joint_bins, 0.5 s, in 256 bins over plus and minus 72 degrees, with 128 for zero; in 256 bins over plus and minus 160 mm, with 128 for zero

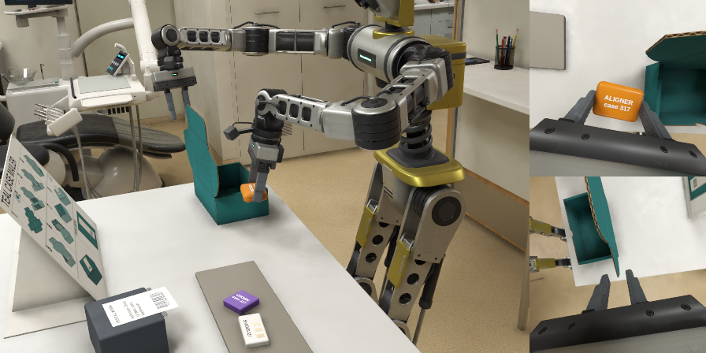R joints 92 26 -80 51 103 -95 -70, 577 -165 1070, -7 31 -95, 99 14 -3, 29. L joints 80 47 -86 113 69 -83 63, 452 169 962, 24 -2 -97, -6 -100 0, 74. Torso joints 454. Base. Camera 700 1446 1502, -19 -91 -36, -97 23 -5

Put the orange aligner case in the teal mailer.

128 128 128 128 128 128 128 67 128 87 128 109 123 117 158 159 129 128 128 128
